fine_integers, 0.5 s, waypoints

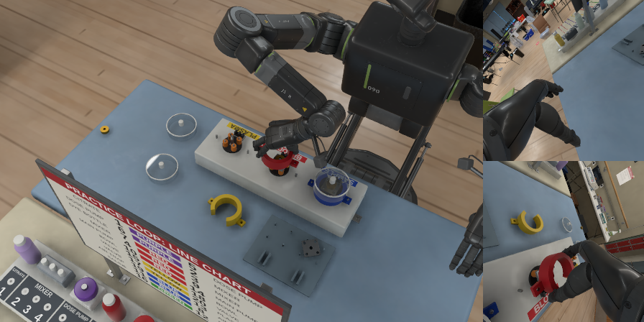R 401 -187 142, -25 -17 -95, 54 -84 1, 84, tips 15 -4 125, 24 97 127, 6 93 125, -10 43 55, -22 41 51. L 440 329 179, 0 0 -100, -100 0 0, 96, tips 15 12 123, 21 -106 124, 4 -106 125, -13 -107 122, -28 -104 102. Base. Camera 1130 148 1200, -50 -31 -81, -53 85 0
40109,-18699,14218,28918,8444,-4450,8423,1474,-424,12493,2363,9729,12691,621,9269,12503,-991,4270,5549,-2180,4139,5059,43960,32880,17905,22221,-22181,-3,9600,1509,1199,12309,2107,-10567,12423,400,-10621,12529,-1252,-10689,12155,-2812,-10439,10221,0,0,0

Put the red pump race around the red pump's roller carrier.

39999,-17420,12526,29266,7835,-4451,6919,1475,1358,12666,2303,9210,12761,610,8152,12418,-1002,4293,5517,-2141,4139,5061,43891,32788,17914,22219,-22188,-1,9600,1509,1199,12309,2107,-10566,12423,400,-10620,12529,-1252,-10689,12155,-2812,-10439,10221,6,0,-1
